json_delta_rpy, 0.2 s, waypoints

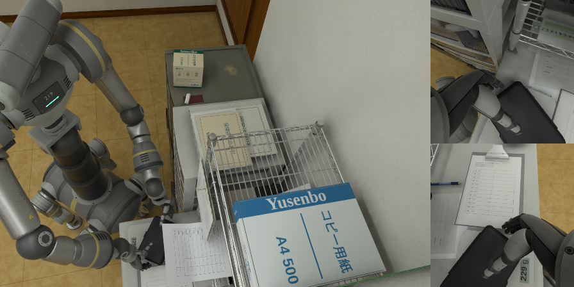R 517 -118 788, 15 71 -69, 34 -70 -63, 81, tips 13 -11 103, 17 86 105, 3 82 107, -10 89 102, -24 88 86. L 480 39 790, 38 -62 -69, 3 -74 68, 81, tips 13 11 103, 17 -78 107, 4 -88 105, -11 -90 102, -24 -88 86. Camera 761 -248 2171, -20 45 -87, 83 55 10

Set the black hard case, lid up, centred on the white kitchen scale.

{"right": {"position": {"x": 4.3, "y": -17.7, "z": 64.1}, "rotation": {"roll": 0.1, "pitch": 0.3, "yaw": -0.3}, "thumb": {"thumb_x": -0.1, "thumb_y": 0.4, "thumb_z": 0.1}, "index": {"index_x": 0.3, "index_y": 2.3, "index_z": -0.8}, "middle": {"middle_x": 0.0, "middle_y": 8.0, "middle_z": -1.0}, "ring": {"ring_x": 0.3, "ring_y": 0.2, "ring_z": 0.0}}, "left": {"position": {"x": -6.8, "y": 7.3, "z": 66.6}, "rotation": {"roll": 0.2, "pitch": 0.2, "yaw": 0.1}, "thumb": {"thumb_x": -0.1, "thumb_y": -0.2, "thumb_z": 0.1}, "index": {"index_x": 1.0, "index_y": -11.0, "index_z": -2.0}, "middle": {"middle_x": 0.0, "middle_y": -1.0, "middle_z": -0.3}, "ring": {"ring_x": 0.0, "ring_y": 0.1, "ring_z": 0.0}}}
